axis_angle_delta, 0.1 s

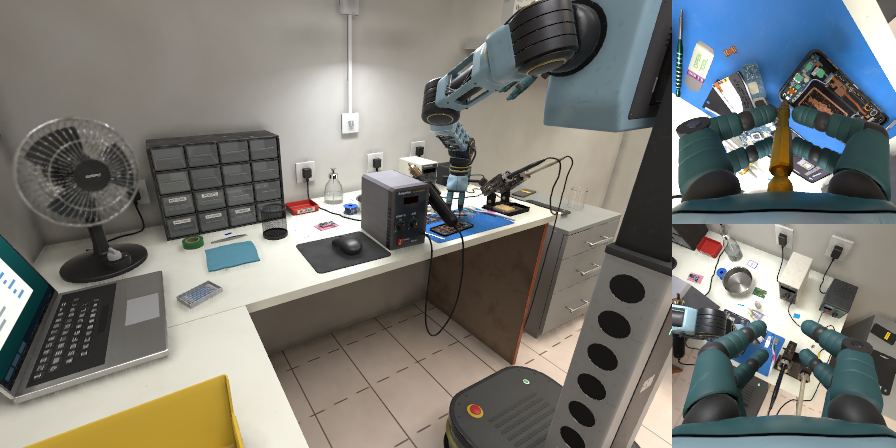R 470 -222 1169, 58 27 -77, 42 -91 0, 35, tips 19 -26 131, 19 26 131, -19 26 131, -19 -26 131. L 454 -21 788, -1 0 -100, -67 74 0, 12, tips 19 14 109, 19 -14 109, -19 -14 109, -19 14 109. Base. Camera -353 844 1214, 82 -41 -39, -46 -89 -2

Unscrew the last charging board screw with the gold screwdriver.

right position: 0.0 0.0 0.0; rotation: 0.84 -0.54 -0.02 0.1; gripper: 3.4; thumb: 0.0 0.0 0.0; index: 0.0 0.0 0.0; middle: 0.0 0.0 0.0; ring: 0.0 -0.1 0.0
left position: -0.1 0.0 -0.2; rotation: 0.52 -0.20 0.83 1.0; gripper: 0.2; thumb: 0.0 -0.5 0.0; index: 0.0 0.5 -0.1; middle: 0.0 0.5 0.0; ring: 0.0 -0.4 0.0
base: 0.0 0.0 0.0
